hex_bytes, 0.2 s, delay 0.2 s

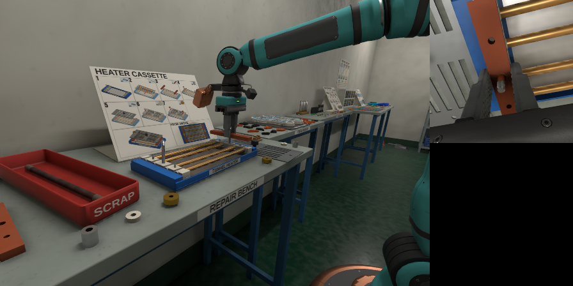R 56 147 706, 1 100 0, -63 0 -78, 23. Camera 217, 1 25 97, 100 -3 0

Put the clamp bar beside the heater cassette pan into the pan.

7FF800807800800800FF0
